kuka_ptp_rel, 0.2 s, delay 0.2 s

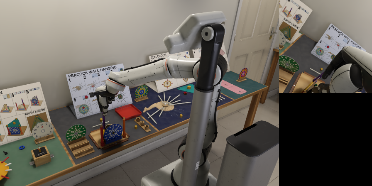R joints -28 -7 123 -53 40 54, 558 181 218, 10 -1 -100, 99 -12 10, 4, tips 21 48 177, 22 84 178, 9 62 106, -14 57 94, -30 55 85. Torso joints 463. Base. Camera -440 625 923, 73 -49 -48, -55 -84 2

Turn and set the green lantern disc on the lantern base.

PTP_REL {A1 -2.48, A2 6.65, A3 -6.12, A4 -1.90, A5 1.39, A6 2.89}
GRIP(3.8)
